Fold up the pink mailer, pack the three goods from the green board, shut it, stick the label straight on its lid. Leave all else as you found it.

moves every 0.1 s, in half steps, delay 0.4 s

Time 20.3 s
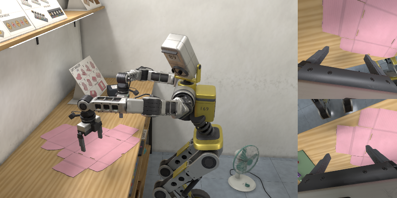C522 R460685653500600500481500402110e485645719 L429681557504600508552491585110e498625540

R514498481501586498460
R517496478501604498460
R517496478501606498478
R515496476502608497500
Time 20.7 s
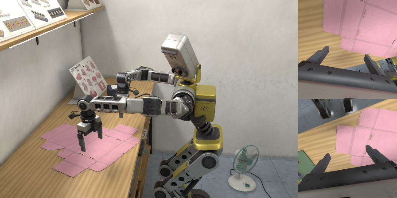C522 R460685652501600500470500404102e485644718 L429681557505600507552491585110e498625540

R517498475502608497500e500484483
R515496476501608498500
R517496478500606497500
R518496476498606496500
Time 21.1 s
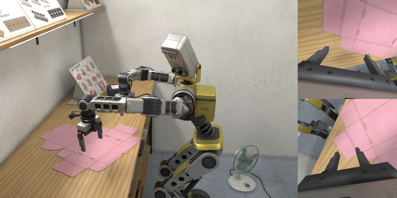C522 R464684647502600501412502452050e485643714 L429681557505600507552491585110e498625540

R515496476500606497500
R515496476500608497500
R517496475498608499500
R515496476498606499500
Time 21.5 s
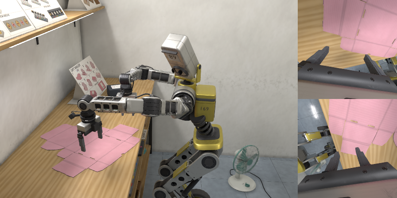C522 R467683642504600498404505527050e485640711 L429681557505600507552491585110e498625540

R514496475498606499500
R514496475496608499500
R514496475497608500500
R514496478497606500500
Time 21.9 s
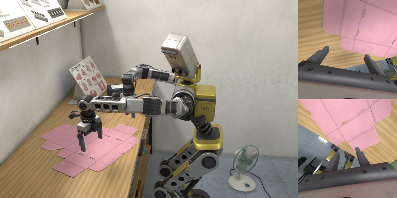C522 R471682637503600495451506587050e486637710 L429681557505600507552491585110e498625540

R513496480497600500500
R507498488498564499500
R504500495498524499500
hold
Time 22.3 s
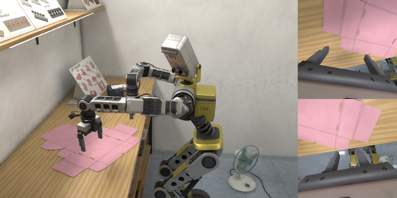C522 R473681633498600493517508598050e486634708 L429681557505600507552491585110e498625540

R500500500
hold
R500510500e498514499 L500510500e500510500
R500528500e498530499 L500528500e500528500
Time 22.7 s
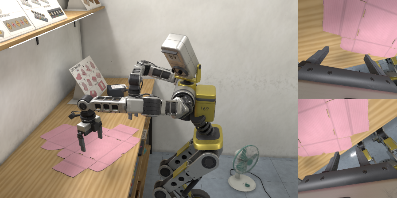C522 R475681630495600493552509585050e487630706 L429681557505600507552491585110e498625540

R500542500e500542500 L500542500e500542500
R500544500e500546500 L498546499e500546500
R500540500e500542500 L500540500e500542500
R499526502e500528500 L500526500e500528500
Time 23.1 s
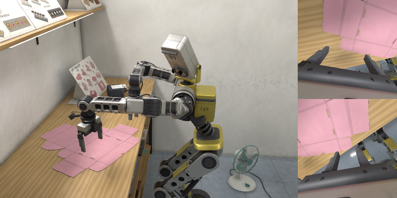C522 R475683630495600492552509585050e487631706 L429683557505600507552491585110e498626540

R499510502
R500500500
hold
hold
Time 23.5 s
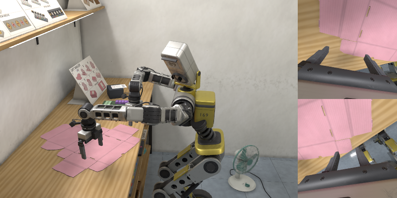C522 R475692630496600492552509585050e487642706 L429692557505600507552491585110e498636540

hold
R502544491 L502544491500502500460e500532487
R503586482 L503586482500502500460e500558477
R502594484 L502598484501500498460e498564479
R502574494500502500500 L501574496500500500480e497548488
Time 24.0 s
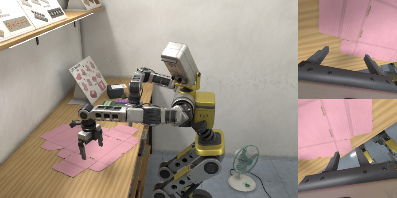C522 R475692630495600492552509585050e487642706 L429692557505600507552491585110e498636540

R500552500 L501552498e496528495
R500534500 L500534500e501520496
R500516500 L500516500e500512497
Le501506498
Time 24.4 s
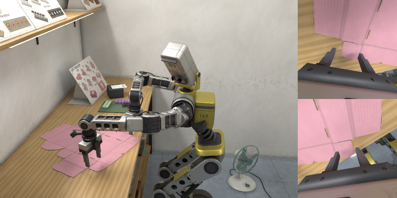C522 R475706628496600493552509585050e486648704 L430706555505600508553491584063e498645537

hold
hold
R498504496 L505504506
R494502491 L509502512
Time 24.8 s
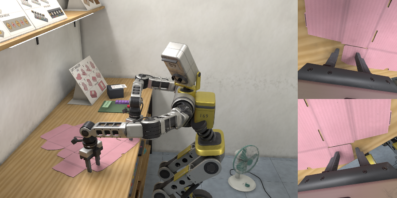C522 R475713628495600493553509584049e485652703 L430713555504600507553492584050e497650536

R492502484 L511502518
R489502482 L511502518
Le505506496
R495498494 L505500506
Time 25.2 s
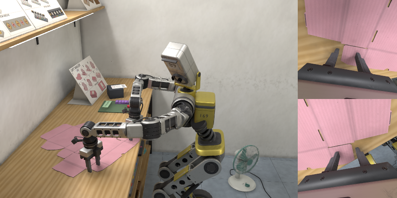C522 R475713627496600493553508585050e485652702 L430713555504600506553493585050e498650536

R495492494 L504494505
R495484494 L504484505
R495472494 L506472509
R493464490 L508466513
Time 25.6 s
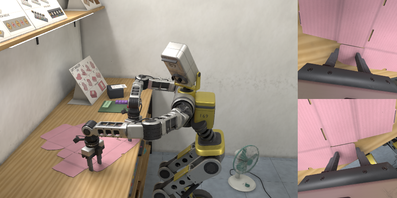C522 R474713626496600494553507585051e485652700 L431713557504600506553493585051e499651535

R491460486 L510464517
R489464484 L510466517
R496476495 L504476508
R504490508495500504500 L495492494505500496500
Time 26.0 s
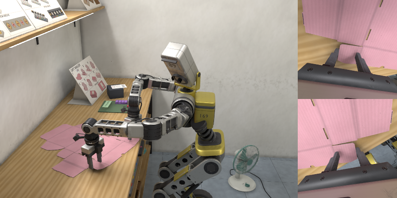C522 R474709625496600494553507585051e485651700 L432709557504600506553493585052e499650535

R510514520486500509500 L487516480516500492500
R512534524475500516500 L487536478526500485500
R508538513475500516500 L492538487525500484500
R502528501482500511500 L498528499518500489500
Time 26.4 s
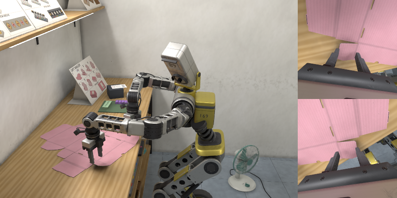C522 R473703624495600492553509584050e486648700 L432703558505600507553491585050e499649535

R496516489488500506500 L506516509510500493500
R491506486492500504500 L509506514508500496500
R490482483486500509500 L510482517514500491500
R491460486479500514500 L511460516522500487500
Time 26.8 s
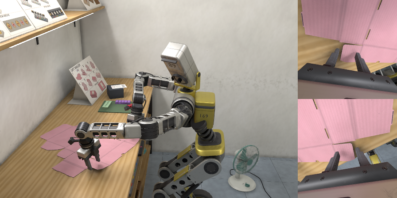C522 R475710627485596477551528582050e485651712 L430710556515596524551472582050e494652538

R486446479475500516500 L513450522525500484500
R484452475476500515500 L515456526522502484500
R491476486483500510500 L508478513516502489500
R497498500490500507500 L502498501510500493500
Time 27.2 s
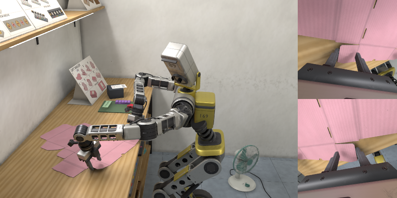C522 R474709625481593469549536579051e485652713 L432708558519593531549463579051e494652538

R502506504495500504500 L498504496
L498502499
hold
hold
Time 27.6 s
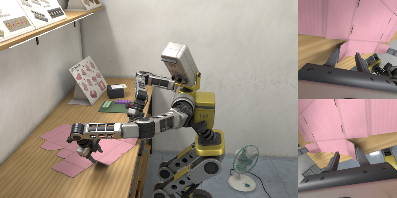C522 R471701622472585456545552572050e486652718 L434701561528585544545448572050e491652541

R500500500500500500460 L500500500500500500460
R500500500500500500460 L500500500502500501460
R500500500500500500460 L500500500502500501460
R498500499500500500485 L500502500500500500485
hold
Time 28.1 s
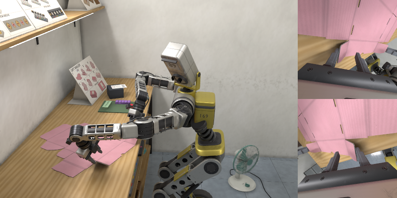C522 R472702622472585455545553572050e486652719 L434702561528585545545447572050e490652541

hold
hold
hold
R505502516500496500500 L516500512500496500500
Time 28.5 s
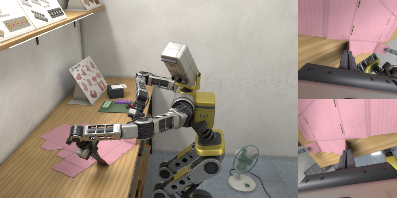C522 R472702622472585455545553572002e486652719 L434702561528585545545447572002e490652541

R516500545500488500500 L546500532500488500500
R525500567500482500500 L568500549500482500500
R526500572500482500500 L573500556501482498500
R524502571500482500500e531502579 L571500556502482497500
R524502571500482500500 L572500557504482498500
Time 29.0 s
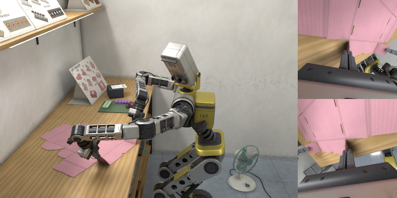C522 R472702624473585454543553573002e486652720 L436702562526585545543447573002e492652540

R526502572500482500500 L571500559504482498500
R526502572500482500500 L570500560501484498500
R523502573500482500500 L570500560501484498500
R523502573500482500500 L570500560501482498500
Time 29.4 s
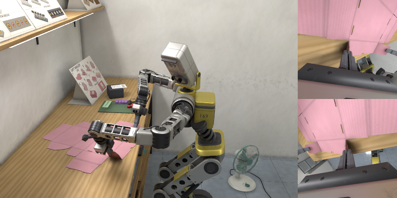C522 R478701640480585451532553578002e491654737 L451702573519585548532448579002e508656529

R518502556500486500500 L555500547502488497500
R509502527 L527500523502496497500
R502500507502498501500
L500502500501502498500
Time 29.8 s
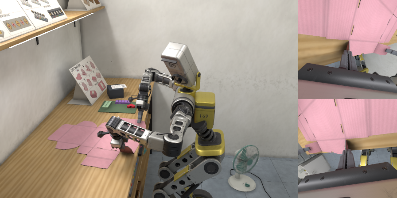C522 R483702655487585448521553582002e501656753 L465702586512585551521448583002e520663525

hold
L500500500
R496494489500500500524 L502492507498502499524
R492478471502502501500 L504476521
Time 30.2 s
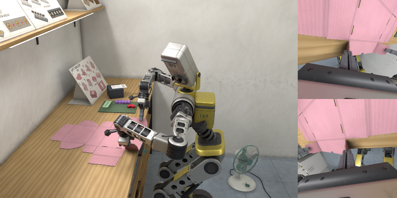C522 R485702661490585448517553583002e507658760 L470702590510585552517447583002e525666524

R489474454 L507472538
R489482444 L510482550
R488496443e461486448 L511498556
R488510443e465494451 L511512556
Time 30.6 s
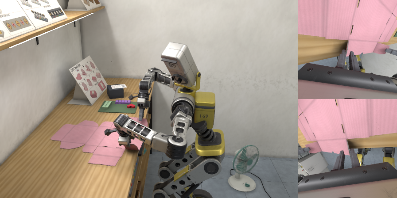C522 R484701660490585448517553583026e506658759 L471701591511585552517447583026e525665524

R488524446e467504450 L511522551
R490532450e471516455 L512532547
R492534461e479514464 L509534537
R494532475 L505532526e487492508
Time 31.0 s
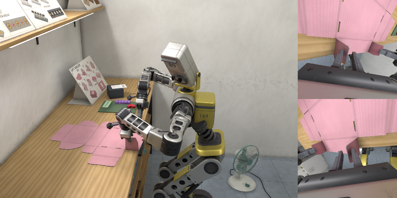C522 R482698648489585449518552583026e498654749 L472698602511585551518448583026e519662525

R495524486 L502524514
L501510506
hold
R500500500
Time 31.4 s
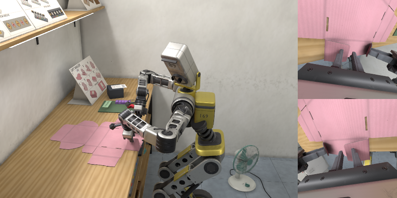C522 R480704639489585449517552583026e492656739 L474704611511585551518448583026e514660527

hold
R503474510500500500524 L497474490500500500524
R505428526503500500500 L495428474497500500500
R504404551508500499500 L482404451492500501500
R499416577515500496500 L465414431485500504500
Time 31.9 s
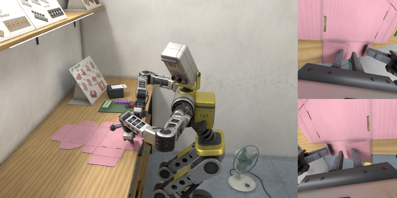C522 R480706638489585449517553583026e491657738 L475706612511585551518447583026e513659527

R485450599522500494500 L443448417479500504500
R469488614525500494500 L422488411474500505500
R455516622528500493500 L409516408471500505500
R453532622528500493500 L407532407471500505500e468478516
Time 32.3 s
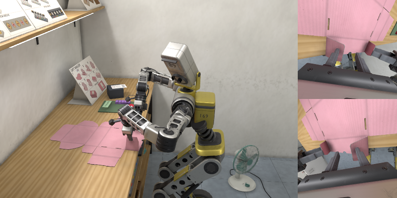C522 R480692645489587452518549585050e496648744 L472692605510587548518451585050e515658527

R456544617528500493500 L413544409472500507500e471480515
R463562612529500495500 L419560411470500507500e471486515
R471572598526500495500 L431574422472500507500
R479576574521500496500 L447578437478500506500
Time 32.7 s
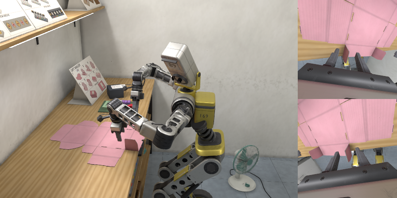C522 R473690669493595469520532593050e503648754 L456690586507595532519468593050e509654529

R487568548515500496500 L467570460485500504500
R494556521 L484558481
R499536504 L496538495
R501516498 L500518500
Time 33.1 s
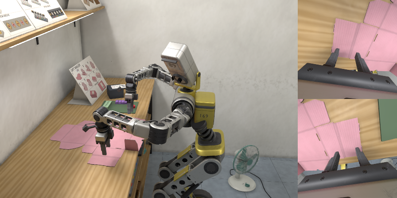C522 R467701689497599485521516597050e507651758 L442701571504599515520484597050e505652531

hold
hold
R496504489 L501504506
R494502481 L502502511
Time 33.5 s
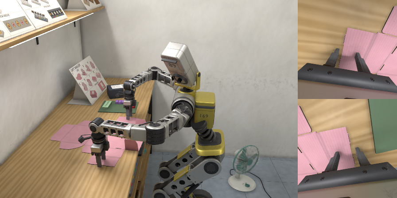C522 R465713695498600492521509597050e507656759 L438713565502600509520491598050e503654532

R492500474 L502502517
R494500475 L503502520
L504502515
R498498493 L501500508
